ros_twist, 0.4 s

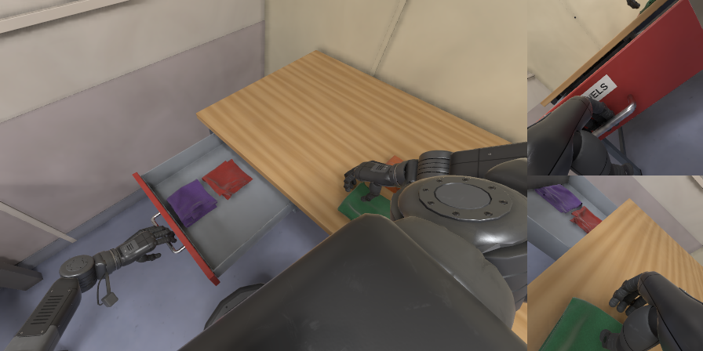R 176 -463 845, -1 0 -100, 99 17 0, 34, tips 15 23 124, 21 72 125, 4 72 125, -13 72 122, -28 74 109. L 423 92 673, 6 -42 -91, -13 90 -42, 56, tips 15 -11 124, 21 -82 126, 4 -82 125, -13 -83 122, -28 -85 109. Base. Head -34 54. Camera 56 -43 1414, 47 -33 -82, -56 -83 1

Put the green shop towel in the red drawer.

right_twist: {linear: {x: 0.001, y: -0.001, z: -0.039}, angular: {x: 0.00, y: 0.00, z: 0.00}}
right_gripper: {position: 0.034}
right_thumb: {thumb_x: 0.000, thumb_y: 0.000, thumb_z: 0.000}
right_index: {index_x: 0.000, index_y: 0.000, index_z: 0.000}
right_middle: {middle_x: 0.000, middle_y: 0.000, middle_z: 0.000}
right_ring: {ring_x: 0.000, ring_y: 0.000, ring_z: 0.000}
right_little: {little_x: 0.000, little_y: 0.000, little_z: 0.000}
left_twist: {linear: {x: 0.000, y: 0.000, z: 0.000}, angular: {x: 0.00, y: 0.00, z: 0.00}}
left_gripper: {position: 0.056}
left_thumb: {thumb_x: 0.000, thumb_y: 0.000, thumb_z: 0.000}
left_index: {index_x: 0.000, index_y: 0.000, index_z: 0.000}
left_middle: {middle_x: 0.000, middle_y: 0.000, middle_z: 0.000}
left_ring: {ring_x: 0.000, ring_y: 0.000, ring_z: 0.000}
left_little: {little_x: 0.000, little_y: 0.000, little_z: 0.000}
cmd_vel: {linear: {x: 0.000, y: 0.000}, angular: {z: 0.000}}
head: {pan: 0.00, tilt: 0.00}
